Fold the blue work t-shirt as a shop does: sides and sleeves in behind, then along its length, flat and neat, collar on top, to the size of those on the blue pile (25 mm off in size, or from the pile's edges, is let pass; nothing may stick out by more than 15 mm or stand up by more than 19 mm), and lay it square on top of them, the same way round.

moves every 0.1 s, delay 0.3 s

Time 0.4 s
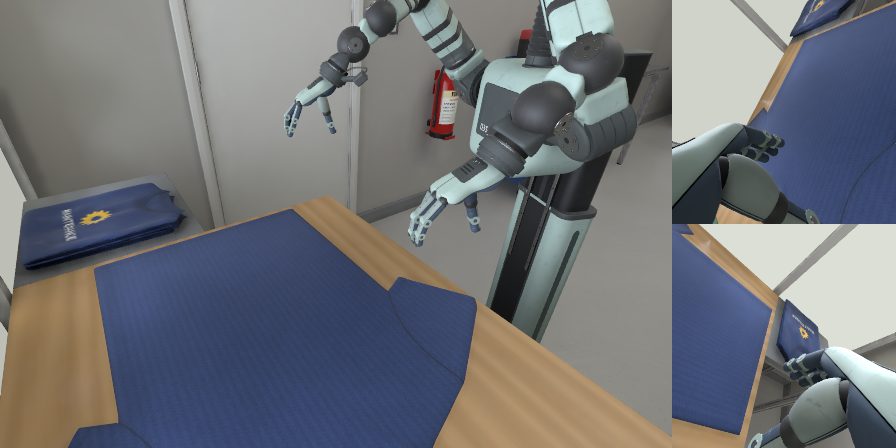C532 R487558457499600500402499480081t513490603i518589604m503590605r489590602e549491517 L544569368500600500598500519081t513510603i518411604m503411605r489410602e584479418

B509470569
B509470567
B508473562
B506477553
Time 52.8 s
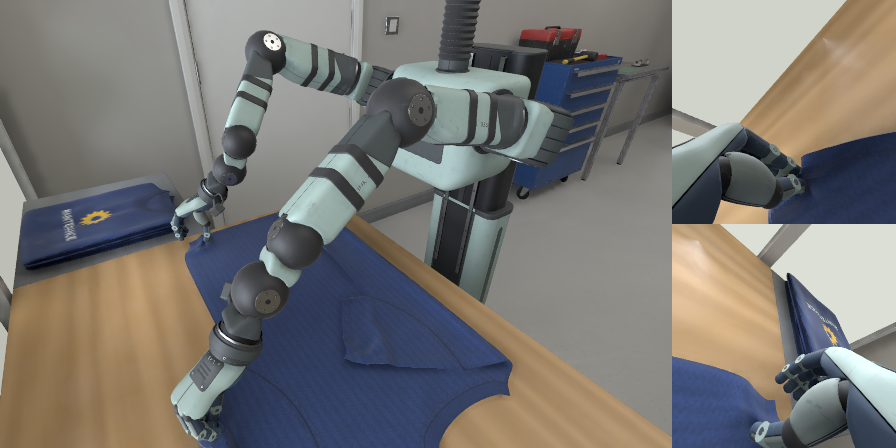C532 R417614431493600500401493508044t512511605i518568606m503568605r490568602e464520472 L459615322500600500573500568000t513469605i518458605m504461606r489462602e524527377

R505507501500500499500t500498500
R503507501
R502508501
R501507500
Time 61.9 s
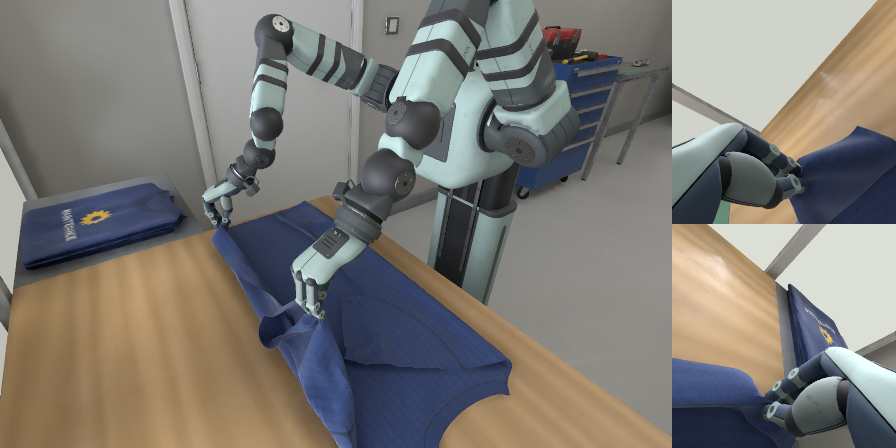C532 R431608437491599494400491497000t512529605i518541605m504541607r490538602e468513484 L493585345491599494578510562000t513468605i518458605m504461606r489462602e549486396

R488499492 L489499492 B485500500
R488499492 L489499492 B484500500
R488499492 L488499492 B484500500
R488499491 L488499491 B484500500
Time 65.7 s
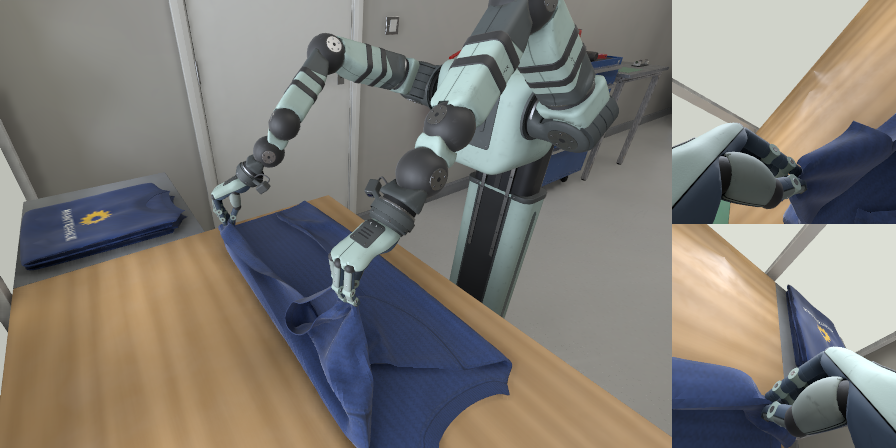C532 R436608441489599493401488495000t512529605i518541605m504541607r490538602e496523492 L506587354489599492579513560000t513468605i518458605m504461606r489462602e570495407

R508502504499498502500 L521514514499501501500
R507502504 L519516512499501501500
R506503504500499501500 L516517510499501501500
R505504503500499501500 L513516509499501501500
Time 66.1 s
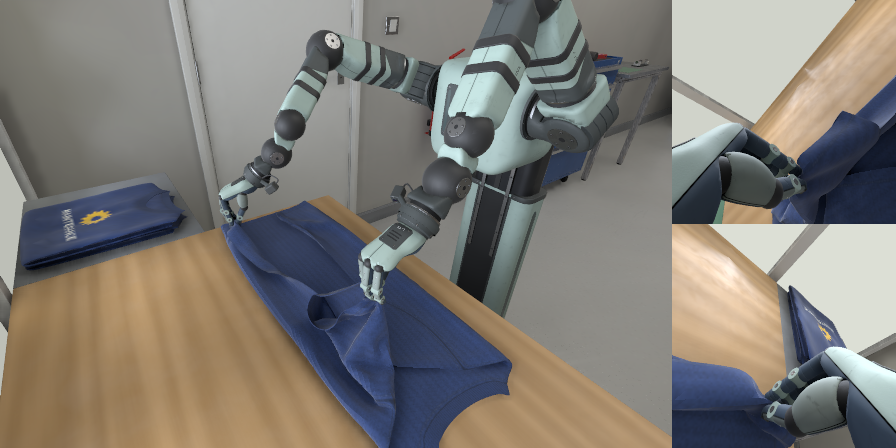C532 R439610443488599491401487493000t512529605i518541605m504541607r490538602e496521495 L516593361487599492580515558000t513468605i518458605m504461606r489462602e572493409

R504504502500499501500 L511516508
R504504503499498501500 L511516507500501501500
R504503503 L509515505499502501500
R503502502500499501500 L508515504
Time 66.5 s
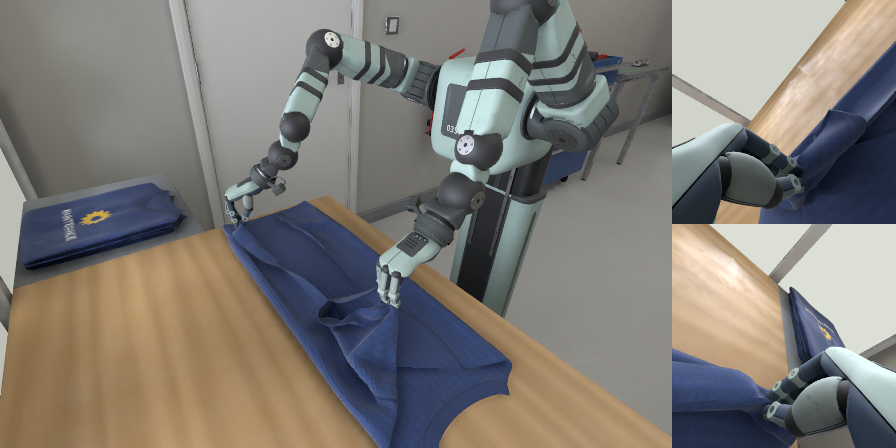C532 R441611444486599491402485491000t512529605i518541605m504541607r490538602e495521496 L523600365486598490581517556000t513468605i518458605m504461606r489462602e571494408

R503503501500499501500 L506515503499501501500
R503504501500499501500 L505514503
R502503501499499501500 L504513503
R502502501499499501500 L503512502499501501500
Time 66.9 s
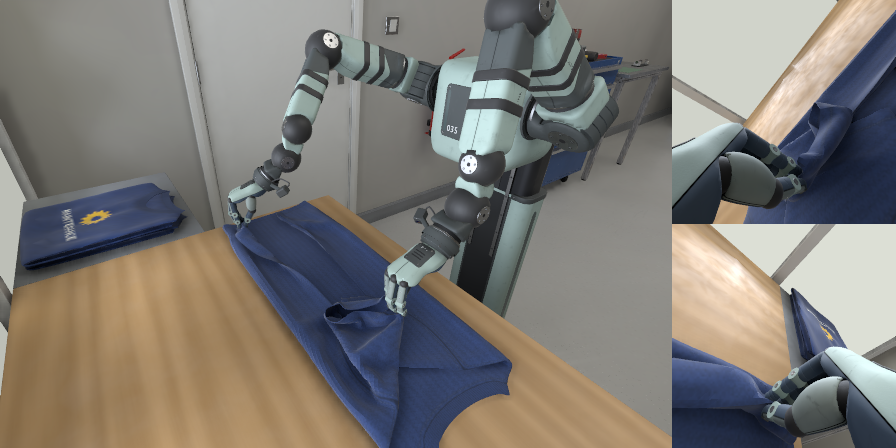C532 R442613445485598490402484489000t512529605i518541605m504541607r490538602e495521497 L527607367484598490582519555000t513468605i518458605m504461606r489462602e568498405

R501502501 L502511501
R501502500500499501500 L502510501
L501506500
hold
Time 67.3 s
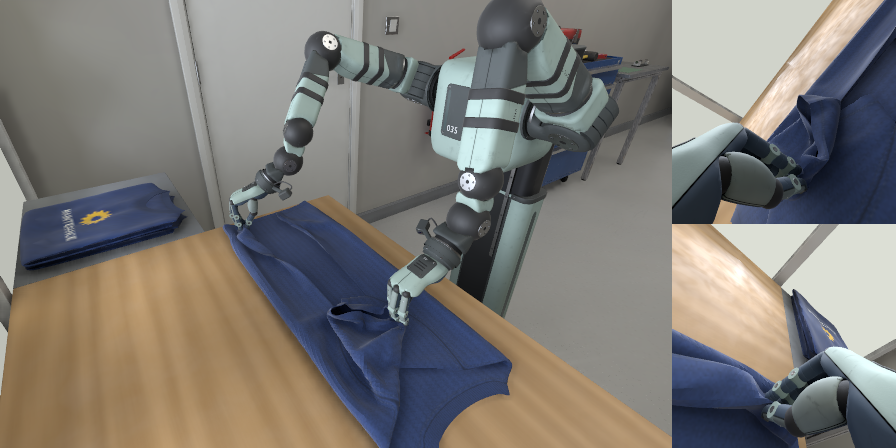C532 R442614445483598489402482488000t512529605i518541605m504541607r490538602e494522497 L528613368483598489582520554000t513468605i518458605m504461606r489462602e566503402

hold
R501499501
L501499501
hold
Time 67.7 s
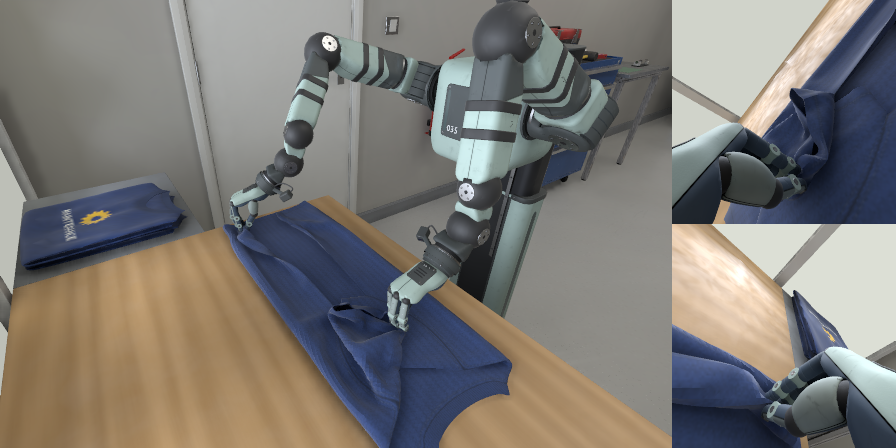C532 R442615445483598489403481487000t512529605i518541605m504541607r490538602e494523497 L528616368483598489582521554000t513468605i518458605m504461606r489462602e564506400

hold
L500499500
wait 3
R501499501502498497500t505531484i498484492m501490493r499502500 L500500501502500498500t503470484i497517491m500507495r500497500
R500499501503495494500t503514494i500499498m499505499r499510501 L500500501504500495500t501488494i499500499m499494499r499491501
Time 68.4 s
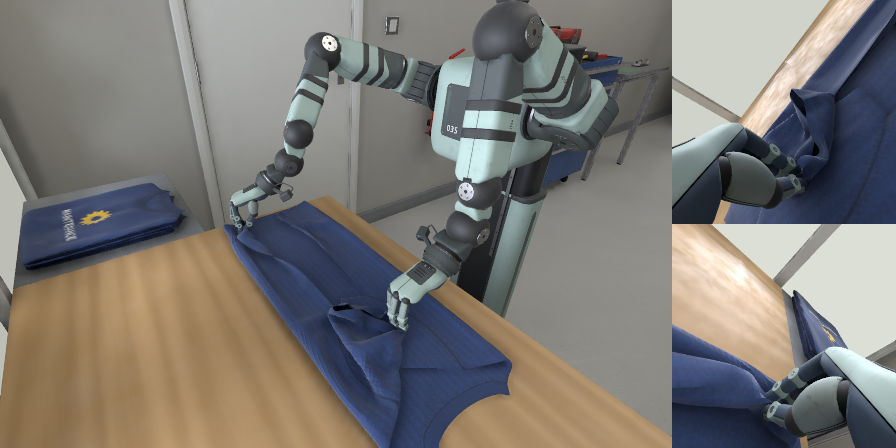C532 R442615445483598489403481487000t512529605i518541605m504541607r490538602e494523497 L528616368483598489582521554000t513468605i518458605m504461606r489462602e564506401

R500499501504493493500t501493499i500517501m500519499r498525502 L500500500504500493500t499510500i500484501m498478502r498478501
R500500501504492493500t501484500i500520500m500519500r499522501 L500500500505500492500t499519500i500481500m499474501r499477500
R500500501505491492500t501480501i499518499m501515499r501513499 L500500501505500492500t499522501i499482500m499481500r500484499
R499499501505491491500t500487500i499511499m501510499r502507498 L500500501506500491500t500512500i499488499r502492499
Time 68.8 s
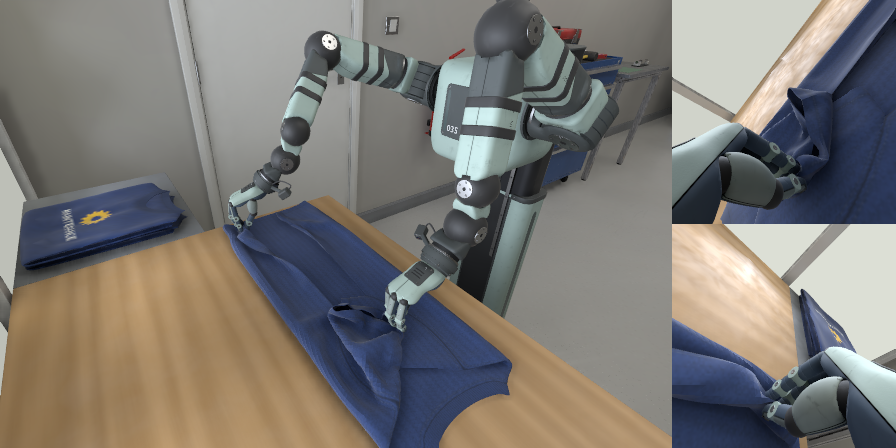C532 R442615445489599491403487482001t512531604i518544605m502544606r489544603e494522498 L528616369487599492583515554000t514467604i518456606m505458605r489456603e565505401

R499499501505491491500t500496500i500505500 L500499500506500491500i499495500r501496500
R500500501505492491500m500503500 L500499500505500492500i500498500r501498500
R501500501505492492500r500501500 L500500501505500492500
R500500501505492492500 L500501501505500492500
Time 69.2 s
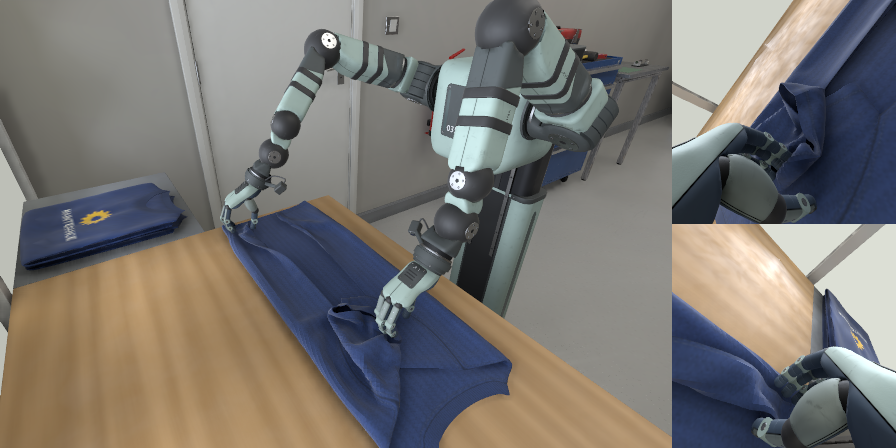C532 R442616446502600498405501468037t513514604i517564605m503563605r489563602e494521499 L528616369501600500584499555038t513486605i517436605m503435606r489436602e565503402

R500500501504493492500 L500501500505500493500
R501500501503494494500 L501501500504500494500
R504499504502496497500 L506500503503500496500
R508499508 L510499506
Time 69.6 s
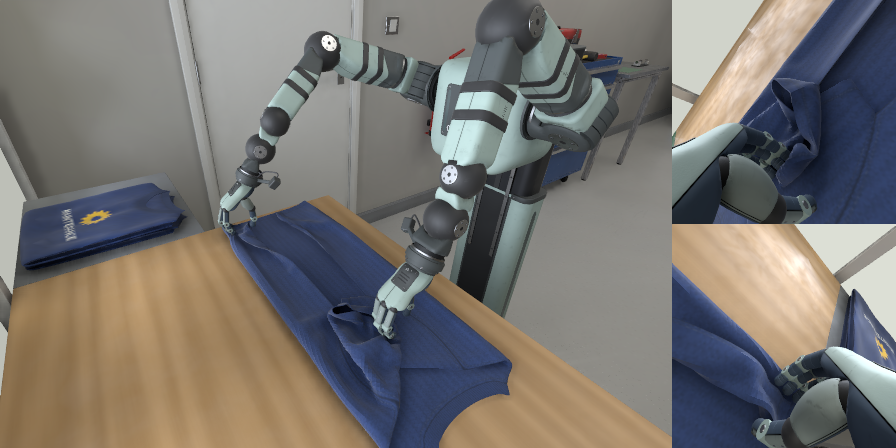C532 R442616446514599506411516458038t513514604i518565605m503565605r490565602e494522498 L528617369513599508583485554039t513486604i517435606m503435606r490435602e565503402

R510499510 L512499507
R511499511 L512500507
R511499510 L512500507
R510500509 L512500506
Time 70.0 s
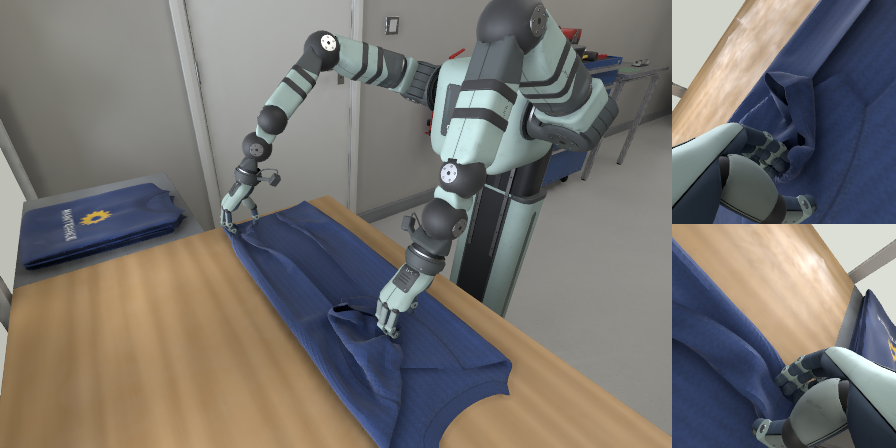C532 R444616448518598510414521454038t513514604i518565605m503565605r490565602e494522499 L531617371517598512582479553039t513486604i518435606m503435606r490435602e566503402

R510500509 L512500506e499499504
R510499510 L512499507
R510499510 L512499507
R511499510 L512500506
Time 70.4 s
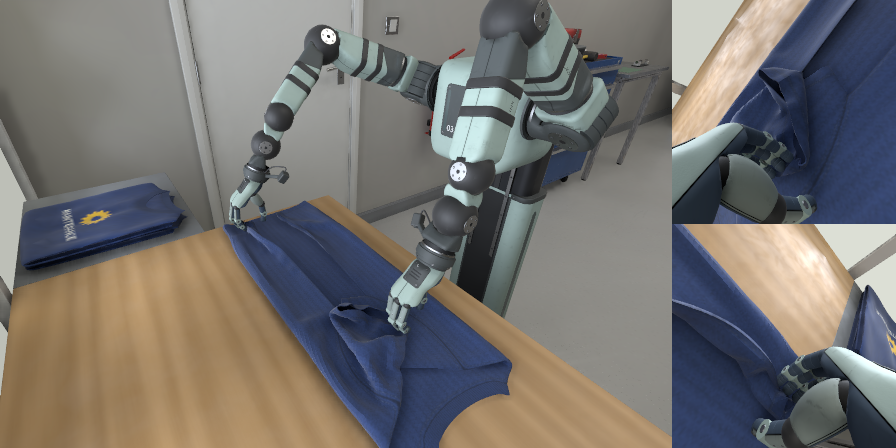C532 R448616452518598509414520454038t513514604i518565605m503565605r490565602e494519503 L536617373517598511582479553039t513486604i518435606m503435606r490435602e567501403

R511499509 L512500506
R510500509 L512500506
R509500510e499499510 L512500507
R510500510e499500510 L512500507
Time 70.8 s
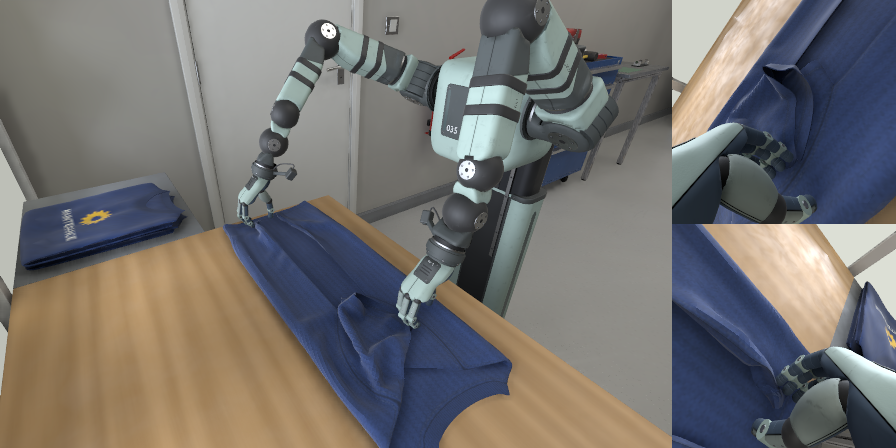C532 R453616457518598509414520454038t513514604i518565605m503565605r490565602e494517507 L540617376517598511582479553039t513486604i518435606m503435606r490435602e567500404

R510499510 L512500507
R511499510 L512500506
R510499509 L512500506
R510499509 L511498506
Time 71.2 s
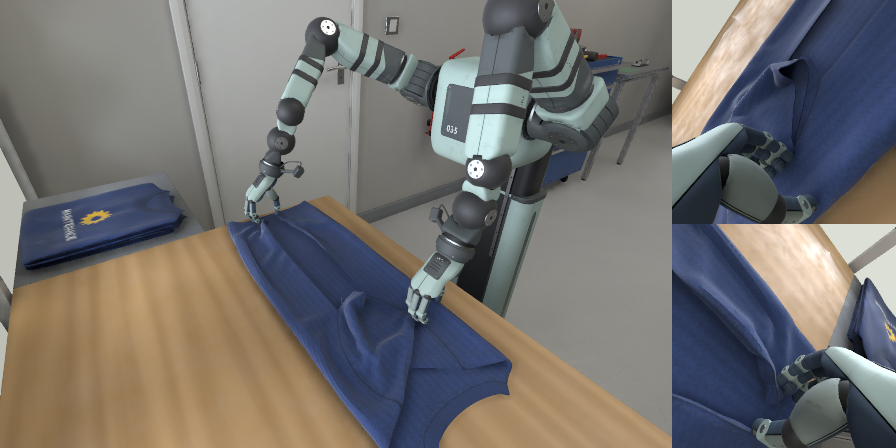C532 R456617461518598509414520454038t513514604i518565605m503565605r490565602e494515511 L545617379517598511582479553039t513486604i518435606m503435606r490435602e568499405

R508493507 L507493504
R506486504 L502486502
R505480503 L500480502
R505477503 L500478503
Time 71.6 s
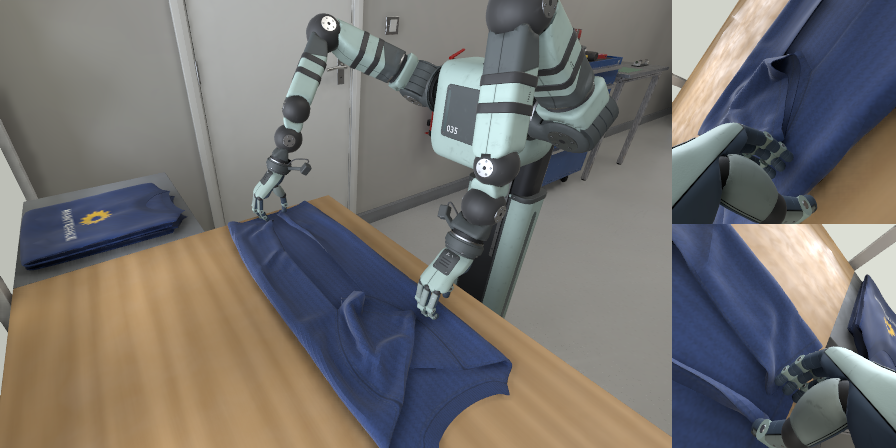C532 R460616465518598510414520454038t513514604i518565605m503565605r490565602e495514515 L550617382517598511582479553039t513486604i518435606m503435606r490435602e569498405

R504476502500498501500 L499477503499501501500
R504476500499496502500 L496476503499502502500
R503477496498494503500 L491478501498503504500
R504480493497493504500 L486480499498503505500
